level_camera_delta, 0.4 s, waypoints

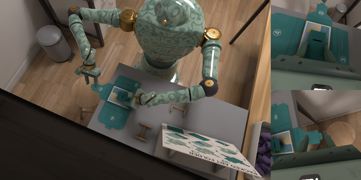R -256 1035 417, -5 87 -49, -91 16 37, 50. L -42 1051 330, -65 71 26, 38 0 93, 53. Base. Camera 1075, 1 94 34, 100 -1 0

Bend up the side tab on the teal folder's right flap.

R499517500501502500500 L500507501500500499495 B500500500
